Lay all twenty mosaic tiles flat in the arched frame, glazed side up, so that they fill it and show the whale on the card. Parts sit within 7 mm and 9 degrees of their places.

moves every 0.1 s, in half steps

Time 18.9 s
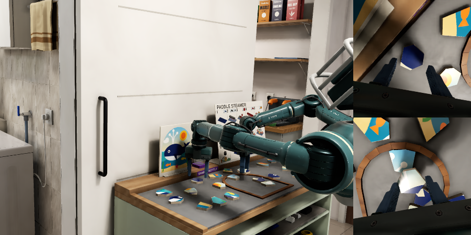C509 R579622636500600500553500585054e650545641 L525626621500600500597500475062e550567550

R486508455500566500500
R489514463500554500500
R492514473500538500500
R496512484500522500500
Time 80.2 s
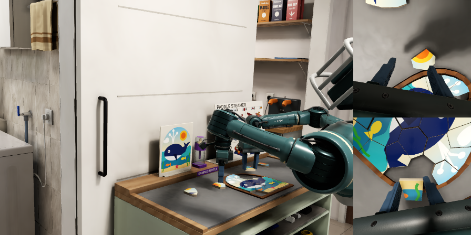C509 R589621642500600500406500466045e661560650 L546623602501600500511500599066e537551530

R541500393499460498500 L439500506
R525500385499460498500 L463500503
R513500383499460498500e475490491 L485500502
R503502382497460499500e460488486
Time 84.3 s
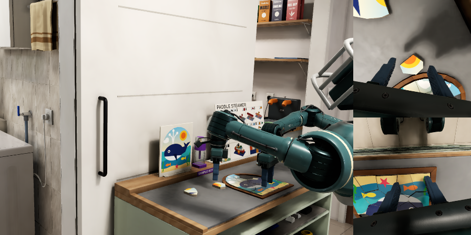C509 R595621594501600500439500420050e649557641 L546623611500600500518500598066e538553535

B499495466
R500500500 B499498484
hold
hold
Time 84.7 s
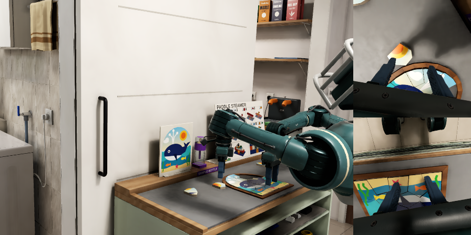C509 R599621597500600500436500423050e657557642 L551623616500600500522500598066e540553543

hold
hold
R502500515500504500527 L499500498500494500504
R504500532500510500500 L499500494500484500500
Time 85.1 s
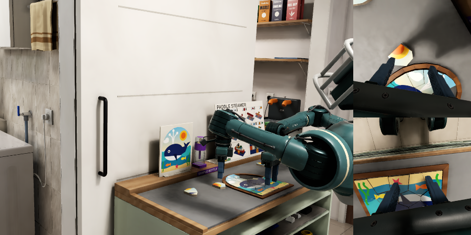C509 R599621598500600500435500424053e658557642 L550623616500600500520500598069e540553543

R508500560500520500500 L496500489500474500500
R513500580500526500500 L496500484500464500500
R515500601500532500500 L495500482500454500500
R516500615500536500500 L494504481500450500500
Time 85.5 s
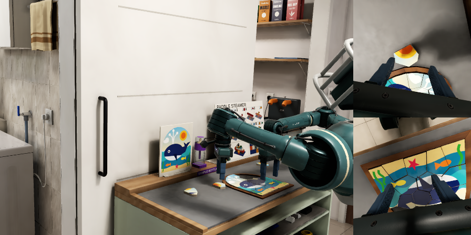C509 R602621617500600500421500439077e668558647 L549623612500600500490500600070e538552540

R516500619502538499500 L495510482500454500500
R516500619502538499500 L496514484500462500500
R516500619503538501500 L497514490500472500500
R516500619501538502500 L499512494500484500500
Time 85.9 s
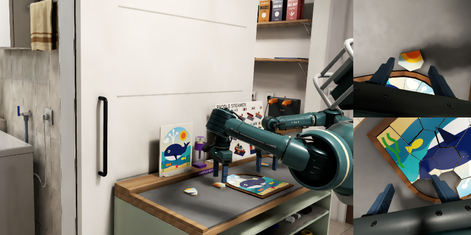C509 R606621643500600500407500464077e678560649 L548626610500600500465500594070e537552538

R517500621500540500500e523502503 L498508497499492498500
R516498619502540499500e510500501
R517498621503538501500e501504502 L500500500500500500500
R517500621503538501500e496508500
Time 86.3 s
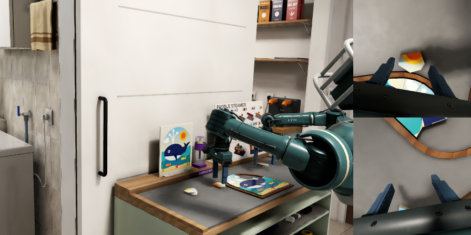C509 R610621668500600499400500492077e682561650 L548626609500600500463500593070e537552538

R516502619503538501500e481508499
R514504616502538499500e468508495
R514508604502534499500
R510514584503526501500
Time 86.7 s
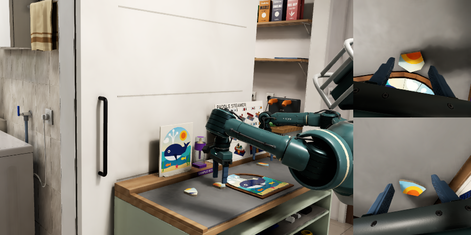C509 R614622691501600499402501519077e676563649 L548626609500600500464500593070e537552538

R506514561503518501500
R502512536502510499500
R499506514500504500500
R499504503
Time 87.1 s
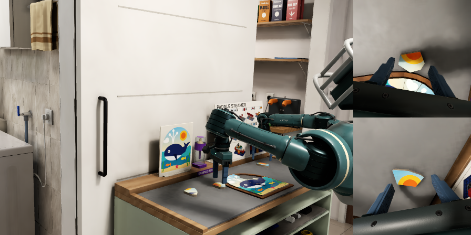C509 R614625698501600499403501526077e670566648 L548626609500600500464500593070e537552538

hold
hold
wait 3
R498498501
hold
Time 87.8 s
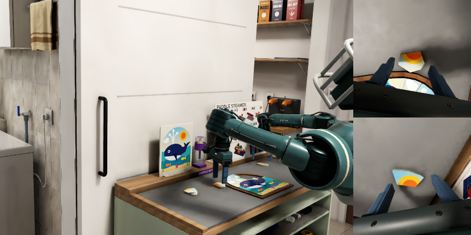C509 R614625698500600500403500525077e670566648 L548626609500600500464500593070e537552538

hold
R499500498
hold
L500506500
